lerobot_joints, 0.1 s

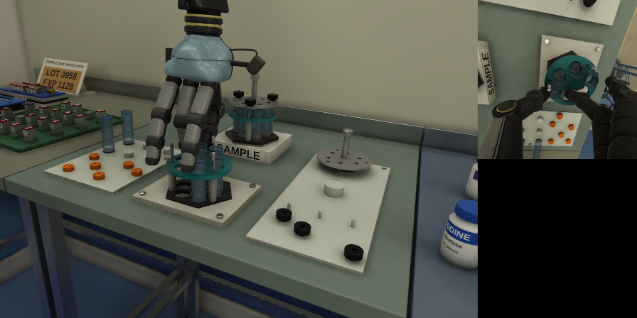R joints 15 78 -20 111 102 19 65, 446 -277 86, -6 1 -100, -99 15 6, 27, tips 0 -26 176, 30 95 176, 0 24 178, -30 95 176. Torso joints 954. Camera -119 -462 295, 91 18 -37, 21 -98 4
{"j1.pos": 15.3, "j2.pos": 77.9, "j3.pos": -19.6, "j4.pos": 110.9, "j5.pos": 102.4, "j6.pos": 19.1, "j7.pos": 64.9, "grip.pos": 17, "thumb_x.pos": 0.0, "thumb_y.pos": -25.5, "thumb_z.pos": 175.7, "index_x.pos": 30.3, "index_y.pos": 94.9, "index_z.pos": 176.1, "middle_x.pos": 0.0, "middle_y.pos": 24.4, "middle_z.pos": 177.6, "ring_x.pos": -30.3, "ring_y.pos": 94.9, "ring_z.pos": 176.4, "t1.pos": 954.1}

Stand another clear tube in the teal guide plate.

{"j1.pos": 15.3, "j2.pos": 77.9, "j3.pos": -19.6, "j4.pos": 110.9, "j5.pos": 102.4, "j6.pos": 19.1, "j7.pos": 64.9, "grip.pos": 21, "thumb_x.pos": 0.0, "thumb_y.pos": -28.5, "thumb_z.pos": 175.6, "index_x.pos": 30.3, "index_y.pos": 108.9, "index_z.pos": 168.1, "middle_x.pos": 0.0, "middle_y.pos": 26.9, "middle_z.pos": 177.7, "ring_x.pos": -30.3, "ring_y.pos": 108.9, "ring_z.pos": 168.4, "t1.pos": 954.1}
